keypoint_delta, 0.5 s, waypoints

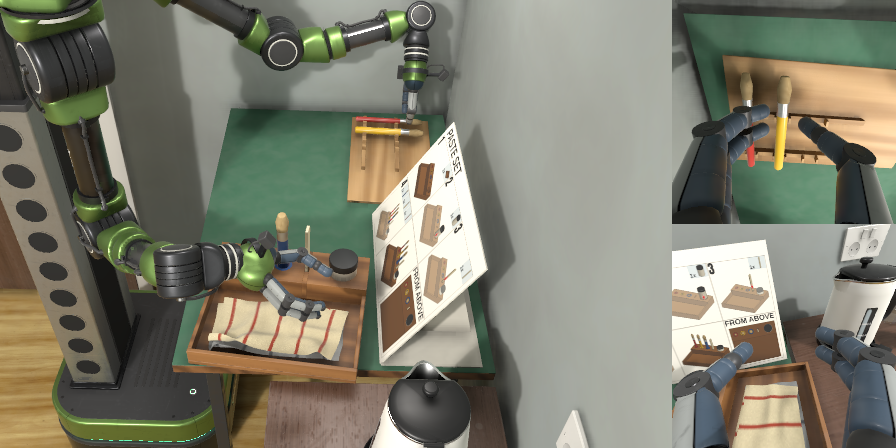R 0 830 748, 93 32 -17, -18 0 -98, 69, tips 0 -44 145, 12 42 147, -12 43 146. L 222 927 1451, 0 100 0, -7 0 -100, 31, tips 0 25 145, 12 -24 147, -12 -23 147. Base. Camera 1017, 2 67 74, 100 -3 0

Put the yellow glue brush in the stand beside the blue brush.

R500500500501500504499500496t500499500i500500500m500500500 L501553502500499495500499504t500501500i500500500m500500500 B500500500
